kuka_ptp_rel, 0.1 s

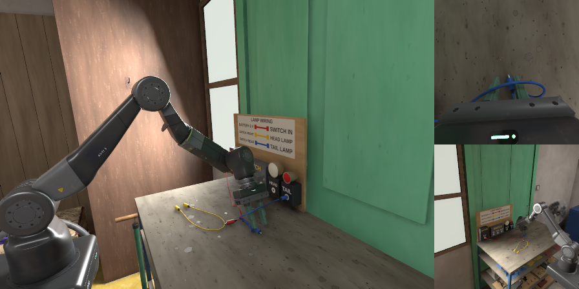R joints -7 58 70 -31 55 108, 690 -79 34, 6 -42 -91, -99 -15 0, 31. Torso joints 484. Base. Camera 354 -707 450, 31 93 -20, 94 -33 -7

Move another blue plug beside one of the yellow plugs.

PTP_REL {A1 -0.11, A2 -0.19, A3 1.08, A4 -0.59, A5 -1.49, A6 -0.98}
GRIP(27.1)
